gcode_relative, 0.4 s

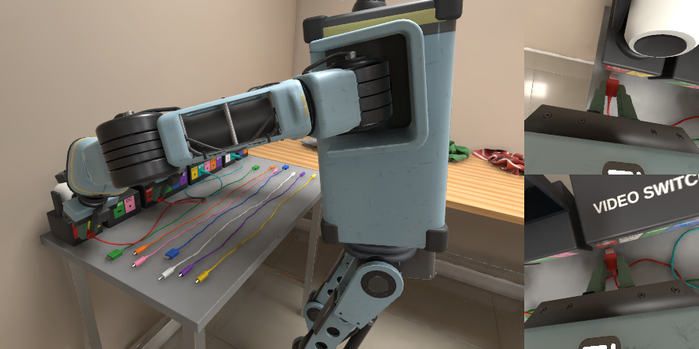R 584 38 855, 42 -6 -90, -18 -98 -1, 20. L 622 274 851, 41 -7 -91, -17 -99 0, 20. Base. Camera -19 771 1320, 31 -87 -39, -94 -35 4

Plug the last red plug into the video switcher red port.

T1 G91 G1 X16.0 Y-2.2 Z-0.1 A-0.5 B0.0 C0.0 S0.0
T2 G91 G1 X15.2 Y-2.8 Z-0.1 A0.1 B-0.1 C0.2 S0.0
